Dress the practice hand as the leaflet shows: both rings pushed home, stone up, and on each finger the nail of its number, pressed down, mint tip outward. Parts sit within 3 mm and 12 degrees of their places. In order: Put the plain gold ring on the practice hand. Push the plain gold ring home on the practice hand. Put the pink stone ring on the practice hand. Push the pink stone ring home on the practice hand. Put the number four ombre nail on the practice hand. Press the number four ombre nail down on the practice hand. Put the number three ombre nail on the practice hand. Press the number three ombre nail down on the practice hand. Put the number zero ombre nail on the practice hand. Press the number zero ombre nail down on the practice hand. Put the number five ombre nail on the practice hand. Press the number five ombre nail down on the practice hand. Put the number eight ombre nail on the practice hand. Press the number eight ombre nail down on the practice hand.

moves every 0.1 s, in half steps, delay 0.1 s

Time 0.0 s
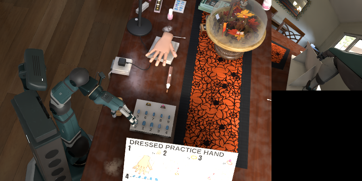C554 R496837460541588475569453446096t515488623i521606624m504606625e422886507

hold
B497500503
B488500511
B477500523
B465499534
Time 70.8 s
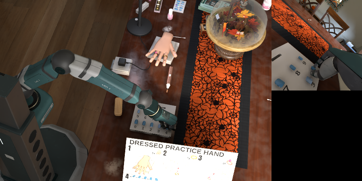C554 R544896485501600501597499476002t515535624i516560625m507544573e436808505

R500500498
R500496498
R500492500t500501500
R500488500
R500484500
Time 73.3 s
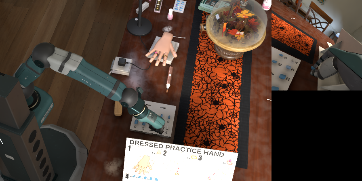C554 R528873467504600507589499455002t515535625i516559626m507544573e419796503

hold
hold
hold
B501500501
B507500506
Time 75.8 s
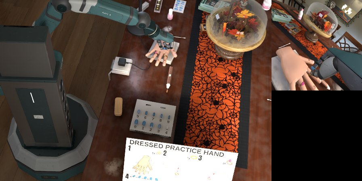C554 R543873582502600508599499488002t515535625i516559626m507544573e428796579

R500500441500512500500
R499502437500512500500
R497506437500512500500
R496510445500510500500
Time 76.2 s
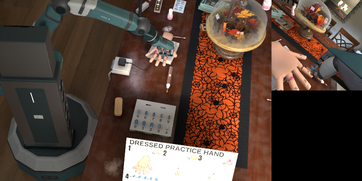C554 R543874570502600508598499481002t515535625i516559626m507544573e428796576

R495516461500508500500
R497520475
R500514488500502500500
hold
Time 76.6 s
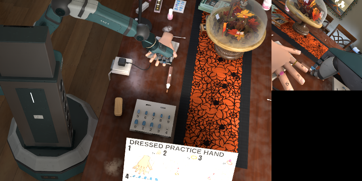C554 R542877565503600508597499477002t515535625i516559626m507544573e429796574

hold
hold
R500514512498496500500
R503528523498494500500
R503532519
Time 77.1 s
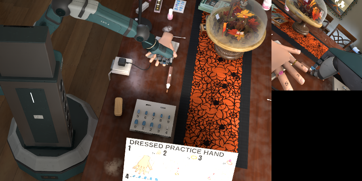C554 R542880567502600507598499479002t515535625i516559626m507544573e430797575

R501526508500498500500
R499514504
hold
hold
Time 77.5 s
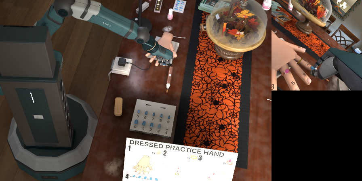C554 R543883568502600507598499480002t515535625i516559626m507544573e431798575

hold
R500500498
R500502498
hold
R500504500
hold
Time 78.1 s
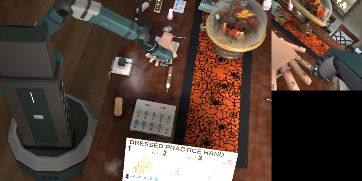C554 R543884568502600507598499480002t515535625i516559626m507544573e432798575

hold
Rt500501500i500499500
Rt500499500i500501500
Rt500497500i500503500
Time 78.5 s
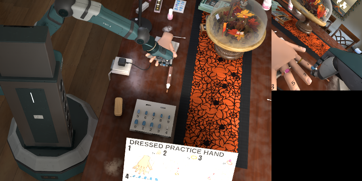C554 R543884568502600507598499480002t515535625i515560626m507544573e432798575

Rt500494500i499505500
Rt500495500
Rt500497500m500500501
Ri500500499
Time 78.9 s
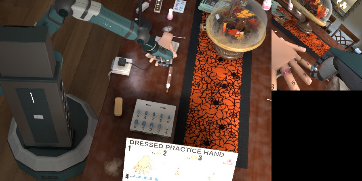C554 R543884568502600507598499480010t515529625i515564626m507544573e432798575

hold
Rt500501500
R500498500
R500496500
R500492502
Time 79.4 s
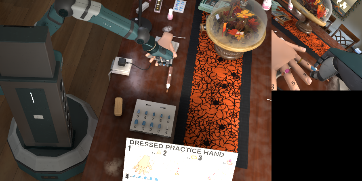C554 R543884568502600507598499480008t515530625i515563625m507544574e431798575

R501486504
R501482508
R499488506
hold
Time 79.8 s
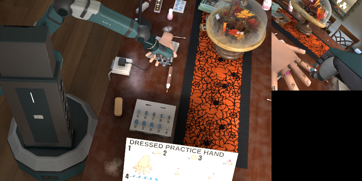C554 R543881569502600508598499480008t515530625i515563625m507544574e431797575

hold
hold
Rt500507499i500496500
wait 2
Rt500504500i500496500
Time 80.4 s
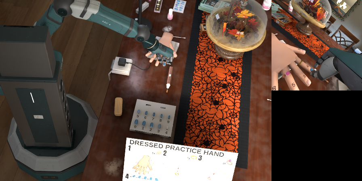C554 R543881569502600508598499480001t515536624i516560625m507544574e431797575

Rt500503500i500496500
Rt500503500
Rt500504500i500496500
Ri500496500
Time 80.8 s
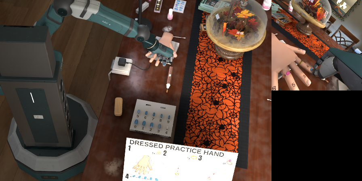C554 R543881569502600508598499480000t515540624i516556625m507544574e431797575

Rt500504500i500496500m500500501
Rt500501500i500498500
R500502500t501506498i501494498m500500499
R500506500t501510496i502490496m500500497
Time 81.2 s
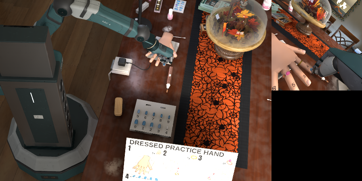C554 R543881569502600508598499480000t515541624i516554626m507544574e431797575

R500508500t501508497i501492497
R500508500t500504499i500496499m500500497
R500506500t500503499i500497499m500500497
R500506500t501505498i501495498m500500497
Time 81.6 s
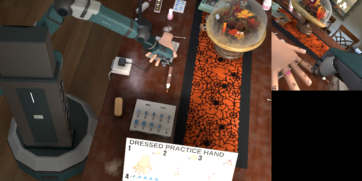C554 R543882569502600508598499480000t515542624i516553626m507544571e431797575

Rt501507498i501493498m500500497
hold
hold
hold
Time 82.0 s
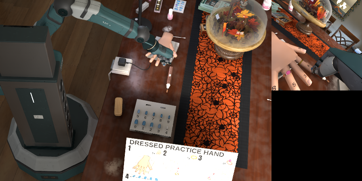C554 R543882569503600508598499480000t515542624i516552626m507544567e431797575

R500506500
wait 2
R500498500
R500490502
R500480500t501508498
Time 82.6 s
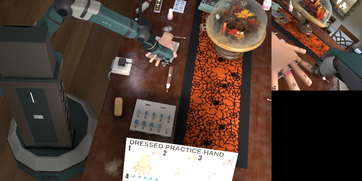C554 R543882569502600508598499480000t515542624i516552626m507544567e431797575

R502470502500500500500i501493497
R505466509498496500500t501503498i501497498m500500501
R511466520498492500500t500494499i499506500m500499504
R520474533496488501500t500488500i498512501m500500506
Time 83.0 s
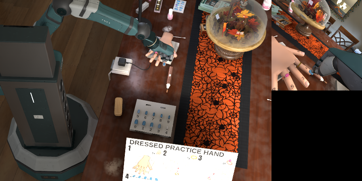C554 R544875571502600507598499483000t515541624i517554625m507544569e430797576

R526486544494482501500i499510500m499500506
R526494546492482501500t500492501m500500502
R520498543494484499500m500500501
R517498537496486499500
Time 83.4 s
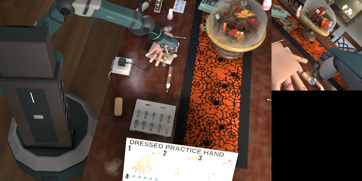C554 R549873579501600502600499494007t515531625i516563625m506544574e434799578

R514500530496490499500
R508500517498494500500
R501500506
hold
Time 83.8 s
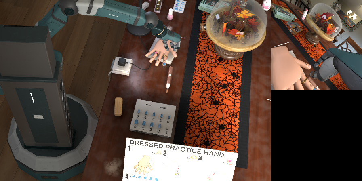C554 R551873583501600500600499500008t515530625i516563625m507544574e436800579

hold
B497500498
B488500491
B475500480
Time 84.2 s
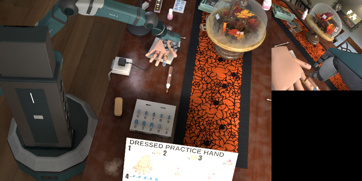C554 R551873578501600500600499498008t515530625i516563625m507544574e436800577

B462501470
R501500496 B451502463
B444502458
B439502455
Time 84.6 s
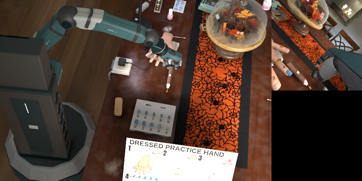C554 R550873536501600500599499487008t515530625i516563625m507544574e436800552

B437503452
B438503452
B442503456
B449502463
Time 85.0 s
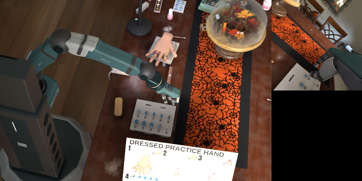C554 R544873493501600500597499475008t515530625i516563625m507544574e431800519

B459501470
B471501479
R500498502 B484501487
R499498504
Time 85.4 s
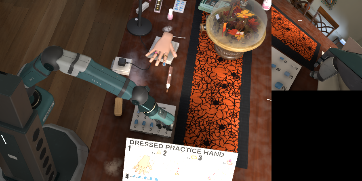C554 R538873469501600500595499468008t515530625i516563625m507544574e427800503

hold
hold
hold
R500500498
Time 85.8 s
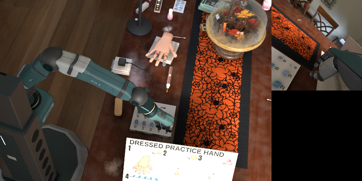C554 R538873470501600500595499468008t515530625i516563625m507544574e427800503

hold
hold
hold
hold
R507500523500496500500 B500500500
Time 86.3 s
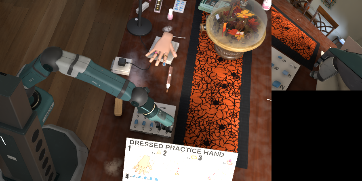C554 R538873469501600500595499468008t515530625i516563625m507544574e427800503

R513504548500490500500
R517520563500488500500
R515536563500488500500
R511548548500492500500
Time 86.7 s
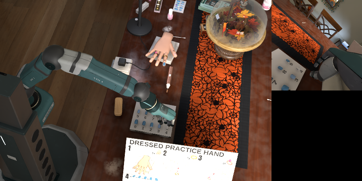C554 R541877481501600499597499475009t515530625i516563625m507544574e429801506

R506554527500496500500
R504550513500498500500
R501540506
R500522502
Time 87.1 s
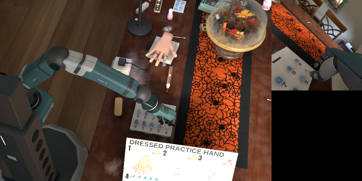C554 R542887484501600499597499478009t515530625i516563625m507544574e432803506

hold
hold
hold
R483510506
R467520507502502498500
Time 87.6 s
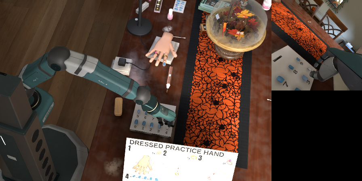C554 R542888484501600500597499478009t515530625i516563625m507544574e432803506

R469524508
R477528505502502500500
R490526503
R496520499
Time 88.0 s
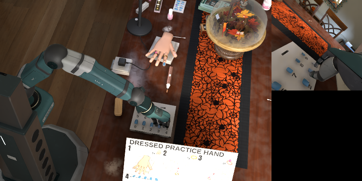C554 R536894486501600501597499476009t515530625i516563625m507544574e430801507

R500510500
hold
hold
hold
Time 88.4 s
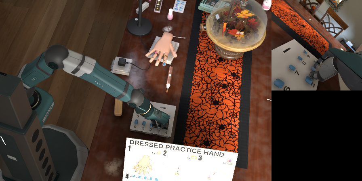C554 R536896486501600501597499476009t515530625i516563625m507544574e430802507

Rt500507499i500496500
hold
Rt500506500i500496500
Rt500499500i500495500
Rt500501500i500499500
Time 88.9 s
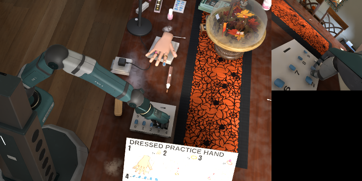C554 R536896486501600501597499476003t515534625i516559626m507544574e430802507

Rm500500499
R500502500
R500504500
hold
Rm500500499
R500502500
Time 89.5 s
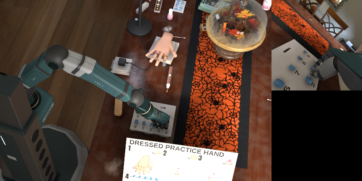C554 R536896486501600501597499476003t515534625i516560626m507544573e430802507

R500498500
R500494500
R500490500
R500486500t500502499i500498499
R500482500
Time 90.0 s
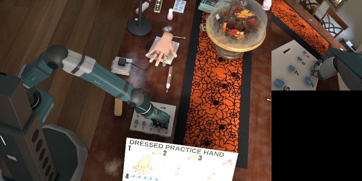C554 R536894486501600501597499476001t515535624i516559625m507544572e430801507

R500484500i500499500
Rt500503501i500497501m500500502
Rt500503501
Rt500504500i500495500
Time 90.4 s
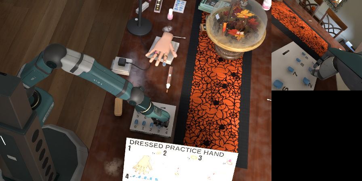C554 R536892486501600501597499476000t515538625i516556626m507544574e429801507

Rt500502500
Rt500491500i499509500
Ri499510500
hold
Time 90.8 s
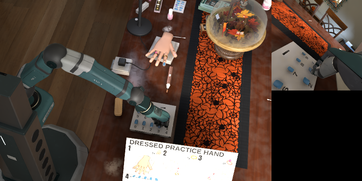C554 R536892486501600501597499476006t515532625i515562626m507544574e429801507

hold
hold
hold
R500510500
R500518500
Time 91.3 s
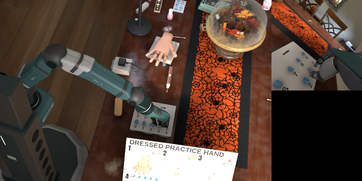C554 R536893486501600501597499476009t515530625i515564626m507544574e429801507

R500520500
R500514498
hold
R500502500
